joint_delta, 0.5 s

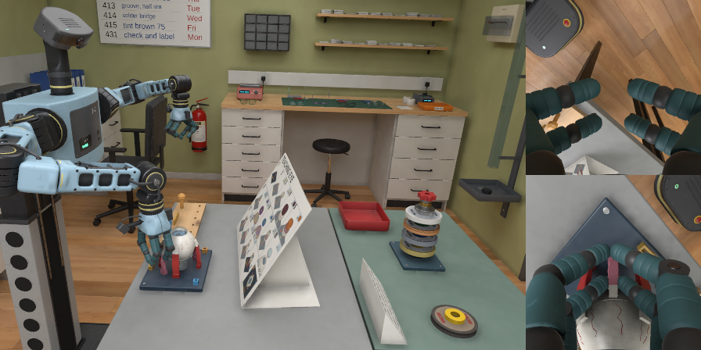R joints 103 77 -115 118 86 -75 -94, 406 -320 72, 3 2 -100, -71 71 -1, 0, tips 19 -10 129, 19 5 129, -19 11 130, -19 -12 131. L joints 138 93 -123 131 -82 103 90, 335 343 202, 0 0 -100, 64 77 0, 20, tips 19 18 109, 19 -18 109, -19 -18 109, -19 18 109. Torso joints 726. Base. Camera 684 -1223 638, -1 94 -34, 100 3 3

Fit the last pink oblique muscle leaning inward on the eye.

R498501499500498502500512t500494501i500510502m500504501r500497501 L500500500500500500500501t500499500i500500500m500500500r500499500 B500500500
